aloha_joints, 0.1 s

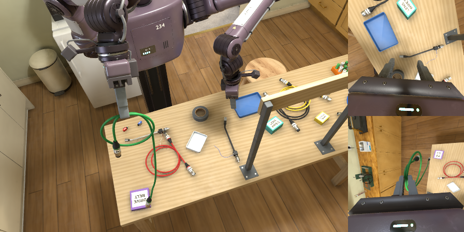R joints 157 6 -139 57 -85 44 34, 592 -203 612, 50 -19 -85, -86 -2 -50, 9. L joints 126 48 -125 126 -76 8 -142, 404 230 193, 8 12 -99, 83 -56 0, 58. Torso joints 741. Base. Camera 982 -188 1091, -56 14 -82, 38 92 -10
[2.206, 0.845, -2.185, 2.206, -1.329, 0.148, -2.474, 0.53, 2.736, 0.108, -2.418, 1.002, -1.484, 0.771, 0.585, 0.09, 0.741, 0.000, 0.000, 0.000]

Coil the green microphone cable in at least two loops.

[2.219, 0.842, -2.193, 2.208, -1.325, 0.155, -2.473, 0.53, 2.762, 0.133, -2.393, 1.117, -1.449, 0.768, 0.738, 0.00, 0.739, 0.000, 0.000, 0.000]
